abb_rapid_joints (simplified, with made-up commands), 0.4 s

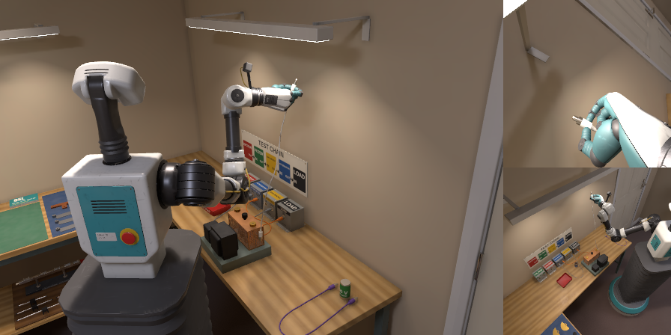R joints 54 9 102 -61 -89 124, 495 -446 667, 83 -55 2, -54 -82 -21, 2, tips 18 35 105, 18 58 107, 7 45 63, -10 43 56, -22 42 51. Torso joints 458. Base. Camera -875 -427 997, 91 10 -41, 8 -99 -6
MoveAbsJ [54.1,8.6,102.5,-60.6,-89.5,123.5], v10, fine, tool0;
g_MoveTo 1.7;
Set_thumb [17.6,34.6,105.0];
Set_index [18.4,57.8,107.0];
Set_middle [6.5,44.9,62.7];
Set_ring [-10.4,43.0,55.6];
Set_little [-21.7,41.6,50.9];
Set_torso [458.3];
Set_base [0.0,0.0,0.0];

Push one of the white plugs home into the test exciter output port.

MoveAbsJ [60.3,3.1,95.7,-60.0,-84.5,121.1], v200, fine, tool0;
g_MoveTo 0.0;
Set_thumb [20.4,49.4,97.2];
Set_index [21.4,43.1,97.5];
Set_middle [6.5,44.2,63.2];
Set_ring [-10.6,43.4,55.3];
Set_little [-21.3,41.6,50.9];
Set_base [0.1,0.1,0.0];
